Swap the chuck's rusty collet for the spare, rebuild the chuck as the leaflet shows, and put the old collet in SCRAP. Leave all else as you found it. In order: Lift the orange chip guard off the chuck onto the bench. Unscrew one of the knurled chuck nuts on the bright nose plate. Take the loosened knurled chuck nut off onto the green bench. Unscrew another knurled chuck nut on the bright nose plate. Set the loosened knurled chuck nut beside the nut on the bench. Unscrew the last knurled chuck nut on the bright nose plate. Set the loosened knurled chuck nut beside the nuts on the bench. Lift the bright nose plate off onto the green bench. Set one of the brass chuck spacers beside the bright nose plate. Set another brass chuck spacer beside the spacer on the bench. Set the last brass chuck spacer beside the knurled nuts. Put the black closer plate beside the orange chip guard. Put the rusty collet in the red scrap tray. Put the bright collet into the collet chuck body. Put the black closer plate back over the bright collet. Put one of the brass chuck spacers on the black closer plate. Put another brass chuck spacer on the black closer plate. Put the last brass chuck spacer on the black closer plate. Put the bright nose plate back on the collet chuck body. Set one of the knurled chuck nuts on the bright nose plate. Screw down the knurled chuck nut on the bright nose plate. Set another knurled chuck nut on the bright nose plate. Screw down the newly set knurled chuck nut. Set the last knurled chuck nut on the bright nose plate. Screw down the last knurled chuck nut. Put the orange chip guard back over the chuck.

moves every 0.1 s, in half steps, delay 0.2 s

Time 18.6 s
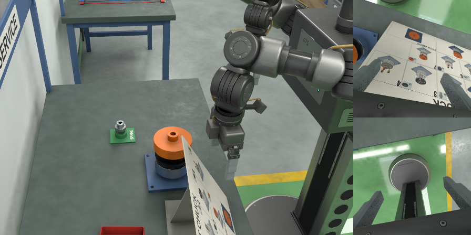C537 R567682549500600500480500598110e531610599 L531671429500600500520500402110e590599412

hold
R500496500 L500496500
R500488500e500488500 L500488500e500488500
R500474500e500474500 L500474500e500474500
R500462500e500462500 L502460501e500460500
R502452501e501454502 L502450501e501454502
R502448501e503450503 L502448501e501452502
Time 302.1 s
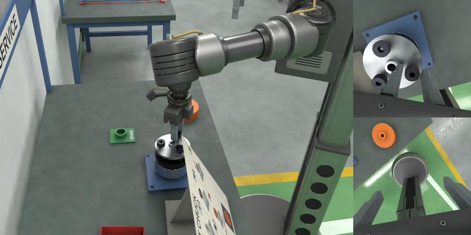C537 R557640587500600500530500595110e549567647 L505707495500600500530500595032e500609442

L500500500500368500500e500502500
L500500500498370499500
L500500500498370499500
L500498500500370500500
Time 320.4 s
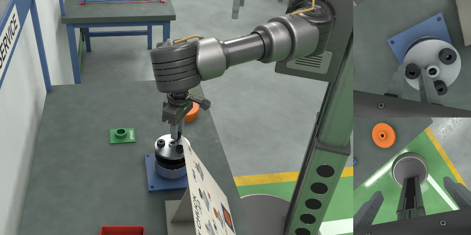C537 R557640587500600500530500595110e549566648 L505707495500600501449501414025e500612440

L499500497500620500500
L499500497500622500500e498490504
L499500497500622500500
L499500497500622500500
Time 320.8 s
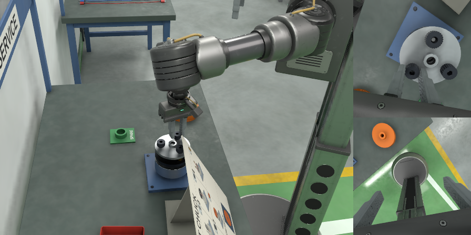C537 R557640587500600500530500595110e549566647 L505707495500600500410501457025e500611441

L499500497500622500500
L496500498500620500500
L496500498500622500500e496492503
L496500498500620500500
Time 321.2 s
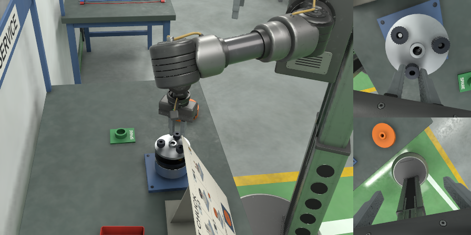C537 R557640587500600500530500595110e549567648 L505707495501600500411501546025e500610441

L496500498499620502500
L496500498499620502500
Re500500500 L496500498500620500500e499492502
L496500498502620501500
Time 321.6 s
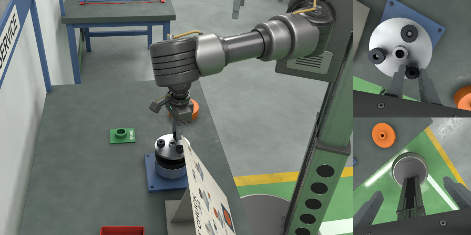C537 R557640587500600500530500595110e549566647 L505707495501600500474501597025e499610442

L496500500502622501500
L496500500502622501500
L496500500502618501500e499492502
L496500500502606501500
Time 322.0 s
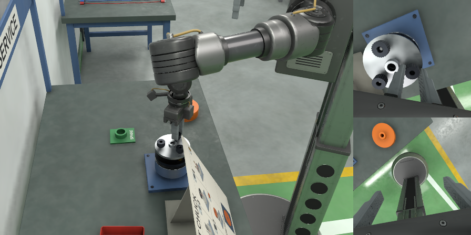C537 R557640587500600500530500595110e549566648 L505707495500600499553500585025e499609442

L497500501500594500500
L497500501500586500500
L497500501500580500500
L497500501500562500500
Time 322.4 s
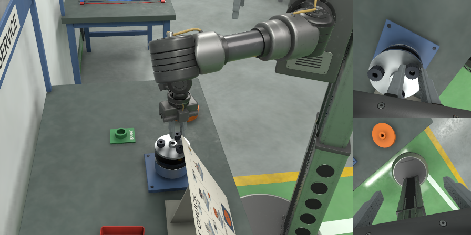C537 R557640587500600500530500595110e549567648 L505707495500600500596500529025e499608442

L497500501500544500500
L497500501500534500500
L497500501500532500500e499492502
L497500501500530500500
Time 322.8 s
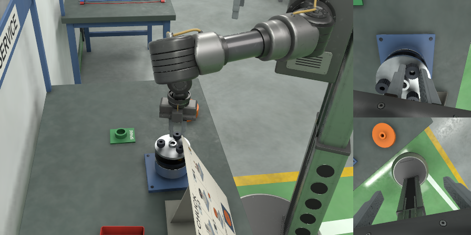C537 R557640587500600500530500595110e549567648 L505707495500600500599500487025e499608442

L500500500500498500500
L500500500500488500500
hold
hold
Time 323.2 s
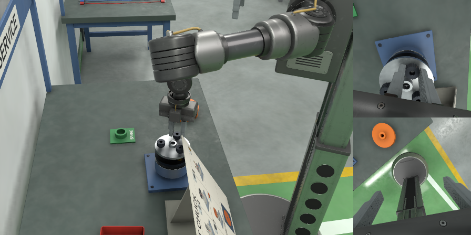C537 R557640587500600500530500595110e549566647 L505707495499600500596500472025e499608443

hold
L499500502500500500514
L499496502500498500527
L499472502501492498500
L501448507501482498500
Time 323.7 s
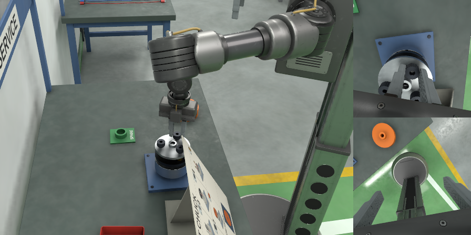C537 R557640587500600500530500595110e549566648 L505707495499600500597500478030e499608443

L504442533500460500500
L509452564500440500500
L510484589498430499500
L510516603498430499500
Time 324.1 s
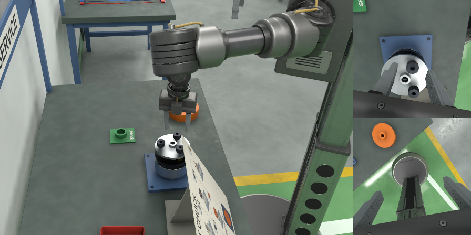C537 R557640586500600500530500595110e549566647 L505699497500600500600500491052e499603443

L510536607500428500500
L511540605500428500500e476532617
L512538604500426500500e484534615
L512536602500428500500e492534612
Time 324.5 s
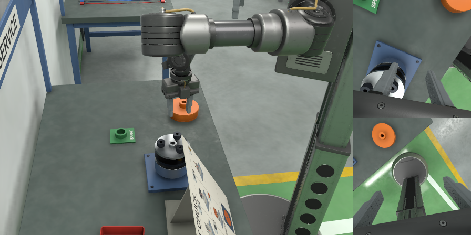C537 R557640587500600500530500595110e549566647 L507700516500600500592500539052e492604464

L513536605502428501500
L512538606501428503500
L511540605501428503500
L511538605500428500500
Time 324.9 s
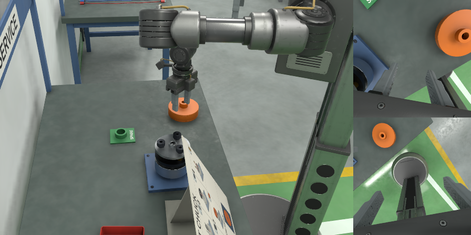C537 R557640587500600500530500595110e549566647 L509708537501600500562500578052e490611487

L512536604500428500500
L511536597502432501500
L508538571502444501500
L504540542502460501500
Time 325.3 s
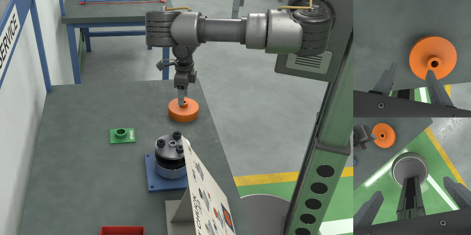C537 R557640587500600500530500595110e549566647 L511715555501600499523500597052e493620507

L501526516501478503500
L500512504
L500500500500500500500
hold
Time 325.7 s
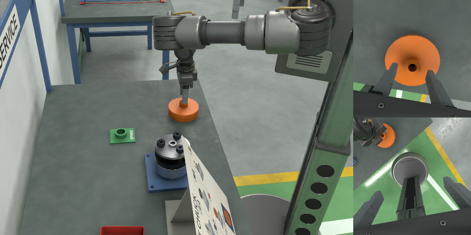C537 R557640587500600500530500595110e549566647 L512723568500600500487500599052e498628516

hold
hold
L498522499
L500540500
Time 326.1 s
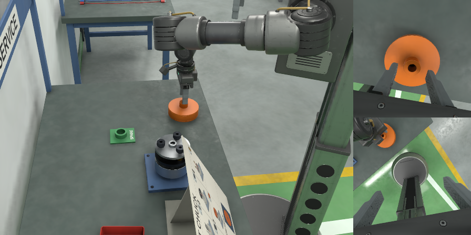C537 R557640587500600500530500595110e549566647 L512723569500600500487500599052e498628516

L501540498
L500522500
L500512500
L502508501
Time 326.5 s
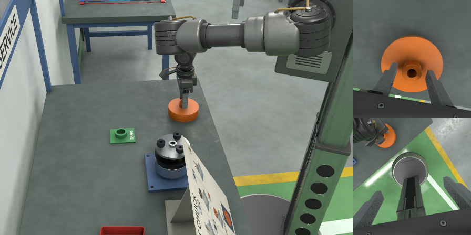C537 R557640587500600500530500595110e549566648 L512728569501600500487500599052e499632516

hold
hold
hold
L500500500502500501460
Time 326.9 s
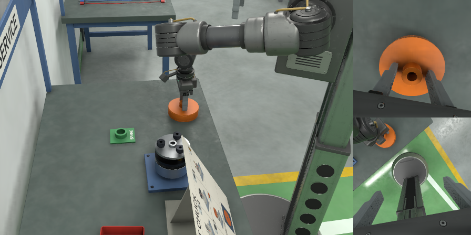C537 R557640587500600500530500595110e549566648 L512730569500600500487500599052e499633517

L500498500500500500460
L500498500500500500460e498492504
L500500500500500500461
hold
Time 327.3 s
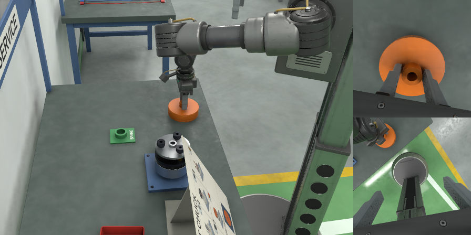C537 R557640587500600500530500595110e549566648 L512730569500600500487500599034e499633516

hold
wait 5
L499476484
L494452466
L490434439
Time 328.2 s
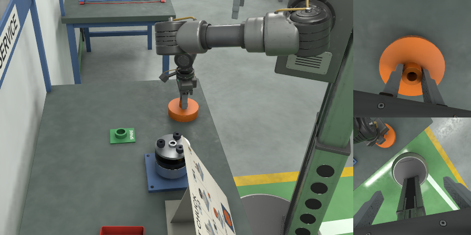C537 R557640587500600500530500595110e549567648 L512730569500600500487500599033e499632517

L490430417
L487428404e470428416
L487430404e476418417
L487430404e483424412
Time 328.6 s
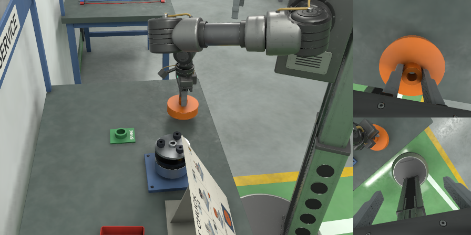C537 R557640587500600500530500595110e549567648 L511721560500600500487500599033e494625505

Re498498499 L487430404e489434403
L487430404
L487430404
L487428404e514430402
